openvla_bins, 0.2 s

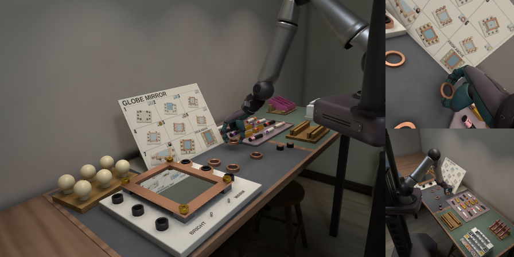R 167 46 1120, 6 95 31, -85 -12 51, 40, tips 15 18 124, 24 73 126, 6 74 125, -10 40 60, -21 40 55. Base. Camera 436, -6 -95 -31

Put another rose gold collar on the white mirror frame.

124 123 102 128 128 128 68 128 128 128 128 128 128 128 128 128 128 128 127 128 128 127 128 128 128
